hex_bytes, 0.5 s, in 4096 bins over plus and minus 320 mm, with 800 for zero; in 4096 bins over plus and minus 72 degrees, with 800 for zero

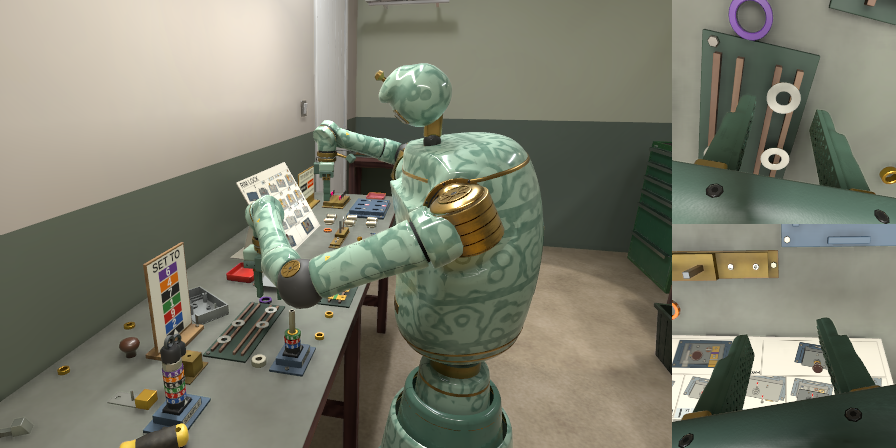R -30 359 1471, 0 100 0, -1 0 -100, 50. L -165 499 998, 2 100 0, 97 -2 -24, 44. Base. Camera 558, 0 30 95, 100 0 0

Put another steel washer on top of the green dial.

8008008008008008008AE7ED8068898008008009A5800800800
